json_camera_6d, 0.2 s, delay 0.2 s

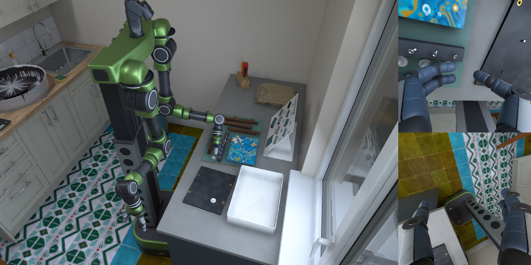R -328 432 1397, -31 67 67, -85 -52 13, 126, tips 0 -75 146, 12 74 147, -12 74 147. L 116 147 1872, 1 83 56, -18 55 -82, 28, tips 0 23 130, 12 -22 131, -12 -22 130. Base. Camera 1443, -3 -74 -67
{"right": {"position": [-0.328, 0.432, 1.397], "rotation": [-0.430, 0.527, -0.733, -0.847, -0.516, 0.125], "gripper": 0.126, "thumb": [0.000, -0.075, 0.146], "index": [0.012, 0.074, 0.147], "middle": [-0.012, 0.074, 0.147]}, "left": {"position": [0.116, 0.147, 1.872], "rotation": [0.983, 0.094, -0.159, -0.184, 0.549, -0.815], "gripper": 0.028, "thumb": [0.000, 0.023, 0.130], "index": [0.012, -0.022, 0.131], "middle": [-0.012, -0.022, 0.130]}, "base": [0.000, 0.000, 0.000]}

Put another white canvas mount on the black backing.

{"right": {"position": [-0.328, 0.432, 1.397], "rotation": [-0.430, 0.528, -0.733, -0.847, -0.516, 0.125], "gripper": 0.126, "thumb": [0.000, -0.075, 0.146], "index": [0.012, 0.074, 0.147], "middle": [-0.012, 0.074, 0.147]}, "left": {"position": [0.127, 0.072, 1.962], "rotation": [0.989, 0.068, -0.132, -0.147, 0.547, -0.824], "gripper": 0.029, "thumb": [0.000, 0.023, 0.130], "index": [0.012, -0.022, 0.131], "middle": [-0.012, -0.021, 0.130]}, "base": [0.000, 0.000, 0.000]}
